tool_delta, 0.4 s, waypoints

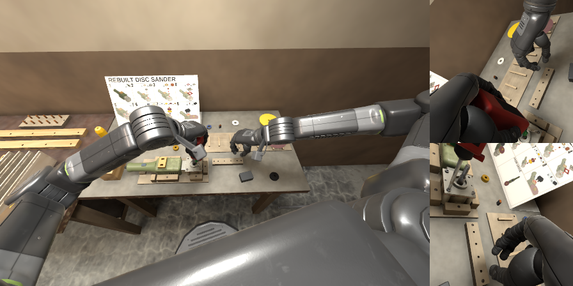R 101 529 338, -1 100 0, -79 0 61, 13, tips 15 33 125, 24 61 126, 7 61 125, -9 41 66, -21 39 59. L -57 421 283, -1 100 1, -54 1 -84, 34, tips 24 -22 124, 19 -73 126, 3 -70 125, -12 -66 121, -28 -67 109. Base. Head -17 53. Camera 641, 0 81 59, 100 0 0

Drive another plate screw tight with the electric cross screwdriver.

R501500500500500501501t500500500i500501500m500500500r500500500l500500500 L502501500500500502484t488464487i501524493m501509497r500504499 B501499501
